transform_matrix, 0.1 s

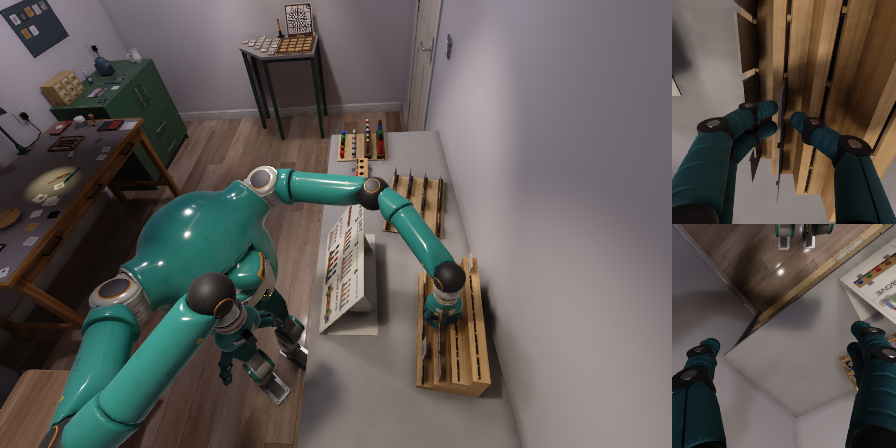R 352 -119 366, 0 0 -100, 0 100 0, 126, tips 0 -75 146, 12 74 147, -12 74 147. L 620 281 128, 6 3 -100, 89 46 7, 12, tips 0 15 145, 12 -14 146, -12 -14 147. Base. Camera 686 -172 1041, -45 48 -76, 79 61 -8
right matrix: -1.000 0.001 0.003 0.352 0.001 1.000 0.001 -0.119 -0.003 0.001 -1.000 0.366; gripper: 0.126; thumb: 0.000 -0.075 0.146; index: 0.012 0.074 0.147; middle: -0.012 0.074 0.147
left matrix: -0.459 0.886 0.061 0.620 0.888 0.458 0.031 0.281 -0.001 0.068 -0.998 0.128; gripper: 0.012; thumb: 0.000 0.015 0.145; index: 0.012 -0.014 0.146; middle: -0.012 -0.014 0.147
base: 0.000 0.000 0.000

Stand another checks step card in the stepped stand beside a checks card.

right matrix: -1.000 0.002 0.003 0.352 0.002 1.000 0.001 -0.119 -0.003 0.001 -1.000 0.366
left matrix: -0.460 0.886 0.060 0.615 0.888 0.459 0.031 0.291 0.000 0.068 -0.998 0.152; gripper: 0.013; thumb: 0.000 0.016 0.145; index: 0.012 -0.015 0.146; middle: -0.012 -0.015 0.147
